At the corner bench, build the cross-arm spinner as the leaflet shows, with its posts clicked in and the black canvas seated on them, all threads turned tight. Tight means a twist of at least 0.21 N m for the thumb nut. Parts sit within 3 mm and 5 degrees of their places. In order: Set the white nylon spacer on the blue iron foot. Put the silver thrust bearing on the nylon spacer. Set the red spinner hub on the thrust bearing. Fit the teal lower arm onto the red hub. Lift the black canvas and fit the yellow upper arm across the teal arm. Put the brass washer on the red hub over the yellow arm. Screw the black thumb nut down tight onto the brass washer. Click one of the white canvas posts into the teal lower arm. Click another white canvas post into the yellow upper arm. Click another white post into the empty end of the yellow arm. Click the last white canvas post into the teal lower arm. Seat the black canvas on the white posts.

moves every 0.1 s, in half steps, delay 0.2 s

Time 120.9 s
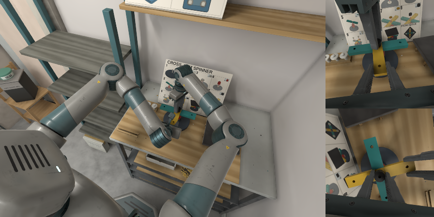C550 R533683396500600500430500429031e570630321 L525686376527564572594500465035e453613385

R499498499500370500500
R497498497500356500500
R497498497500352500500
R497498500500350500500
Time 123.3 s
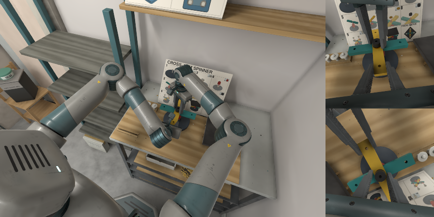C550 R533683396500600500434500576042e571625320 L525686376526564572594500465035e453613385

R497498500500348500500
R499498499500358500500
R499498499500396500500
hold
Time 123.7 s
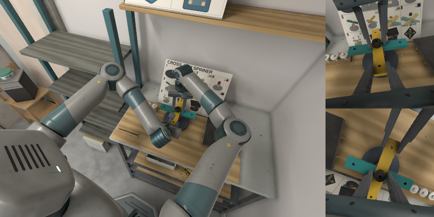C550 R533683396500600500400500502042e571624320 L525686376526564572594500465035e453613385

R499498499500476500500
hold
hold
R497498497501500499460
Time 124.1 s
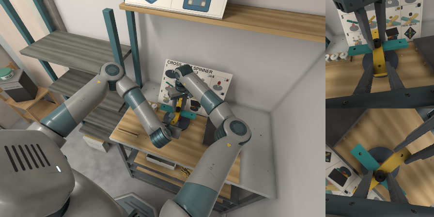C550 R533683396500600500406500467042e571624320 L525686376526564572594500465035e453613385

R497498497501500499460
R499498499500500500461
hold
R499498499500508500500
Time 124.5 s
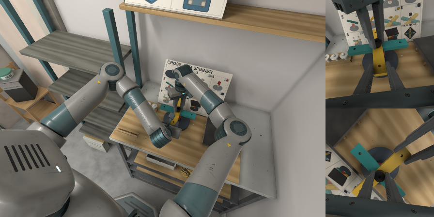C550 R533683396500600500406500466029e571624320 L525686376526564572594500465035e453613385

R499498499500546500500
R499498499500592500500
R499498499500628500500
R499498499500644500500
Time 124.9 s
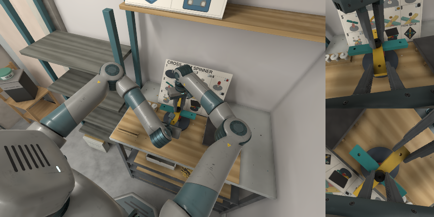C550 R533683396500600500402500478029e571624320 L525686376526564572594500465035e453613385

R500498500500648500500
R500498500500650500500
R500498500501650499500
R500498500501652499500
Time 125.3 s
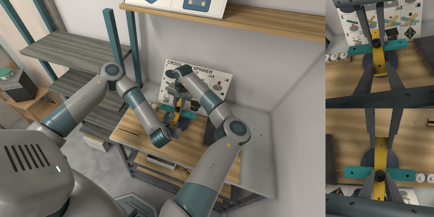C550 R533683396500600500415500552029e571624320 L525686376527564572594500465035e453613385

R500498500501652499500
R501498499501652499500
R501498499501650499500
R501498499501650499500
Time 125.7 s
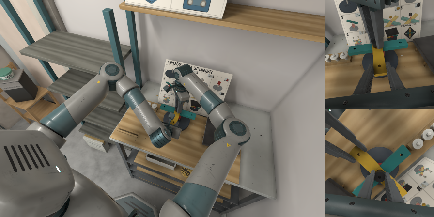C550 R533683396500600500482500598029e571625320 L525686376527564572594500465035e453613385

R501498499501650499500
R501498499501652499500
R501498499500652497500
R500498497500652497500
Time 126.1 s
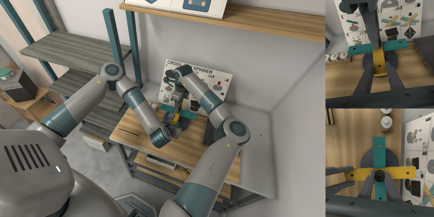C550 R533684396499600500560500580029e571625320 L525686376527564572594500465035e453613385

R500498497499650499500e496514504 Le499500501
R500498497500650497500
R500498497499650499500
R500498497499652499500
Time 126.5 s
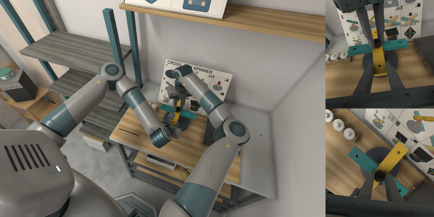C550 R533684396499600500600501509029e571626321 L525686376527564572594500465035e453613385

R500498497499652499500
R499498496500650497500
R499498496499650499500
R499498496499650499500
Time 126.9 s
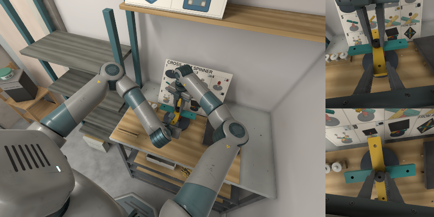C550 R533684396499600500574501432029e571628321 L525686376526564572594500465035e453613385

R500498497500652500500
R500498497500652500500
R499498499500652500500
R499498499500644500500
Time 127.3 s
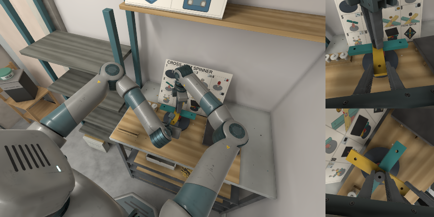C550 R533684396500600501500501400029e571629320 L525686376526564572594500465035e453613385

R499498499499604499500
R499498499500560500500
hold
hold
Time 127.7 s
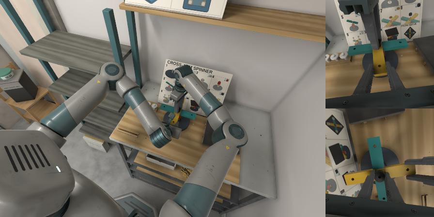C550 R533684396500600500434500425029e570630321 L525686376526564572594500465035e453613385

hold
hold
R499498499500454500513
R499498499500406500500
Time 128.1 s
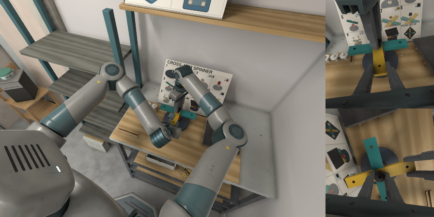C550 R533684396500600500430500429029e570630321 L525686376526564572594500465035e453613385

R499498499500368500500
R499498499500356500500
R496498499500352500500
R496498499501350499500
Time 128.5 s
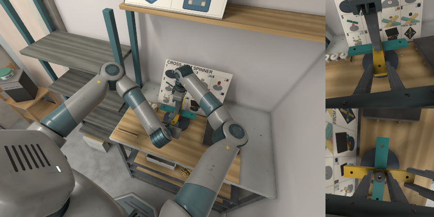C550 R533684396500600500480500402042e570629321 L525686376526564572594500465035e453613385

R496498499501348499500
R499498499501348499500
R499498499500350500500
R499498499500350500500
